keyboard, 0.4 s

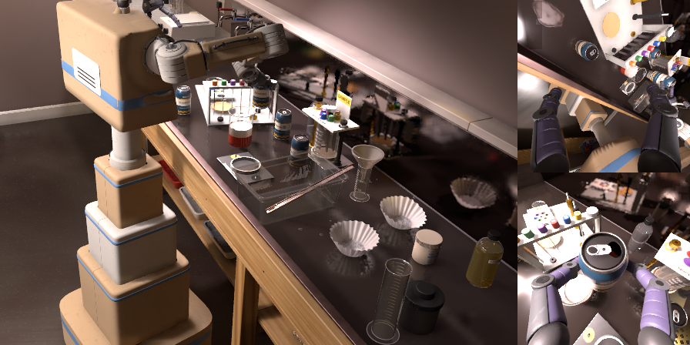R 66 800 2021, 31 59 75, 93 -1 -38, 57, tips 0 -38 146, 0 35 146. L -343 706 2320, 45 85 -28, 85 -50 -18, 126, tips 0 74 146, 0 -74 147. Base. Camera 1059, 3 50 86, 100 -7 0

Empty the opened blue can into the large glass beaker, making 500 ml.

R> s1 x15 L> s1 B 5 14 0.1
